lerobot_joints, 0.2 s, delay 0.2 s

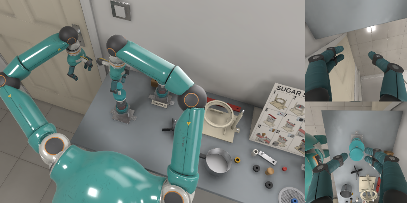R joints 156 30 -83 74 129 -93 76, 410 118 1111, -1 10 -100, 100 6 0, 41, tips 0 -29 145, 12 28 147, -12 29 146. L joints 117 91 -64 101 -72 106 -155, 479 343 1011, 0 0 -100, -96 26 0, 59, tips 0 39 145, 12 -38 147, -12 -37 146. Torso joints 369. Base. Camera -115 -205 1977, 49 16 -86, 33 -94 1
{"right_j1.pos": 155.9, "right_j2.pos": 30.2, "right_j3.pos": -82.9, "right_j4.pos": 74.0, "right_j5.pos": 129.4, "right_j6.pos": -93.1, "right_j7.pos": 76.2, "right_grip.pos": 32, "right_thumb_x.pos": 0.0, "right_thumb_y.pos": -29.3, "right_thumb_z.pos": 145.1, "right_index_x.pos": 11.5, "right_index_y.pos": 28.3, "right_index_z.pos": 146.6, "right_middle_x.pos": -11.5, "right_middle_y.pos": 28.5, "right_middle_z.pos": 146.0, "left_j1.pos": 116.7, "left_j2.pos": 91.5, "left_j3.pos": -64.5, "left_j4.pos": 101.1, "left_j5.pos": -72.1, "left_j6.pos": 105.7, "left_j7.pos": -154.9, "left_grip.pos": 47, "left_thumb_x.pos": 0.0, "left_thumb_y.pos": 38.9, "left_thumb_z.pos": 145.2, "left_index_x.pos": 11.5, "left_index_y.pos": -37.9, "left_index_z.pos": 146.6, "left_middle_x.pos": -11.5, "left_middle_y.pos": -37.4, "left_middle_z.pos": 146.3, "t1.pos": 368.8, "forward.pos": 0.0, "left.pos": 0.0, "turn_left.pos": 0.0}

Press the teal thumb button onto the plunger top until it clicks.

{"right_j1.pos": 158.0, "right_j2.pos": 30.6, "right_j3.pos": -81.3, "right_j4.pos": 69.4, "right_j5.pos": 130.5, "right_j6.pos": -98.9, "right_j7.pos": 74.3, "right_grip.pos": 53, "right_thumb_x.pos": 0.0, "right_thumb_y.pos": -44.3, "right_thumb_z.pos": 145.1, "right_index_x.pos": 11.5, "right_index_y.pos": 43.2, "right_index_z.pos": 146.6, "right_middle_x.pos": -11.5, "right_middle_y.pos": 43.5, "right_middle_z.pos": 146.0, "left_j1.pos": 116.7, "left_j2.pos": 91.4, "left_j3.pos": -64.5, "left_j4.pos": 101.1, "left_j5.pos": -72.1, "left_j6.pos": 105.7, "left_j7.pos": -154.8, "left_grip.pos": 47, "left_thumb_x.pos": 0.0, "left_thumb_y.pos": 39.1, "left_thumb_z.pos": 145.2, "left_index_x.pos": 11.5, "left_index_y.pos": -38.6, "left_index_z.pos": 146.6, "left_middle_x.pos": -11.5, "left_middle_y.pos": -37.4, "left_middle_z.pos": 146.3, "t1.pos": 368.8, "forward.pos": -0.1, "left.pos": -0.2, "turn_left.pos": 0.0}
